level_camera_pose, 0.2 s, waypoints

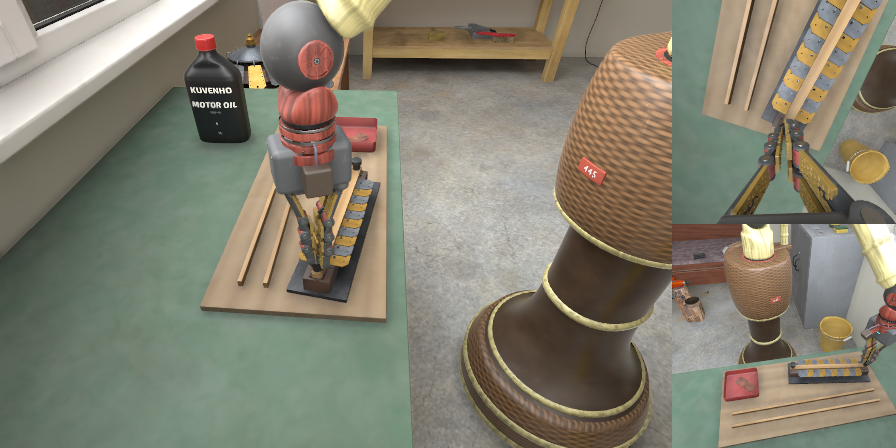R -37 406 418, -1 100 0, 96 0 27, 3. Camera 504, -1 65 76, 100 2 0
R491601355499600500596500527003

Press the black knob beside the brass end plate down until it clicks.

R492609355500600500596500527005
